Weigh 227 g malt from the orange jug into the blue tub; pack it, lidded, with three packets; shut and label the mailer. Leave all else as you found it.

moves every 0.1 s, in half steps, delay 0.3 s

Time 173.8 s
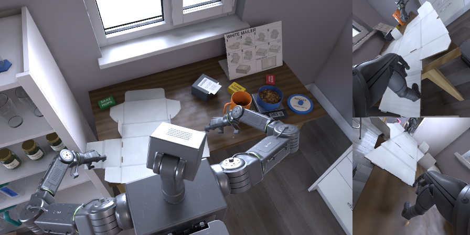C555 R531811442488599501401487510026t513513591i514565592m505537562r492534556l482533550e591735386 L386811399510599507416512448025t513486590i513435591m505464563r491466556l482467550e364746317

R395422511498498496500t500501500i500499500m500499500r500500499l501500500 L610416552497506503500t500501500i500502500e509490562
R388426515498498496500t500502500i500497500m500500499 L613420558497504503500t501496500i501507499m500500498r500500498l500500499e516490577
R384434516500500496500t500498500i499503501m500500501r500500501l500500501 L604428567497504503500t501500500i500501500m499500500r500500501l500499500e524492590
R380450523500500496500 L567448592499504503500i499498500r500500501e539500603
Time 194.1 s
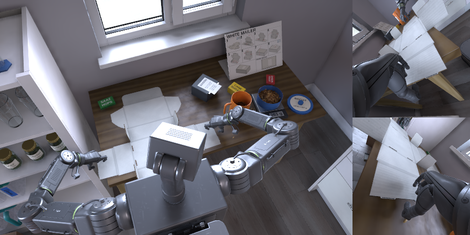C555 R531813445488599502403488520029t512511591i513568591m506536562r491533555l482533550e591732388 L387813399510599507416512447029t513489590i513432591m505464562r492466556l482467550e363743317

L530510508
L525508506
R499502498 L514508502
R494502496t501500500 L506508499t500499500
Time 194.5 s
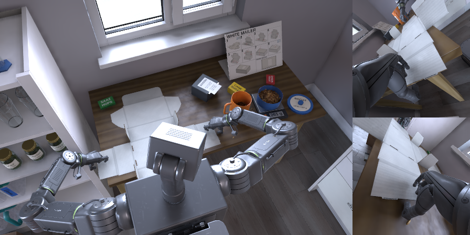C555 R531815445488599502403488520029t512511590i513568591m506536562r491533555l482533550e590734389 L388816399510599507416512447029t513489590i513432591m505464562r492466556l482467550e364745318

R489502496
R486502493
R484502494 Li500499502
R481502493
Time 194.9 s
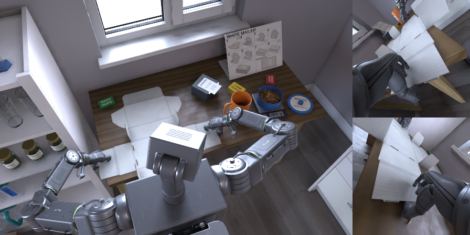C555 R530815445488599502403488520029t512511590i513568591m506536562r491533555l482533550e590734389 L391816400510599507416512447029t513490591i513433590m505464562r492466556l482467550e364746319

R481502493 L504504498t501498499
R484494494t504503500 L504496498
R487486495t505504499 L504486498
R487476495500502504500t506506499 L504478498i499498502
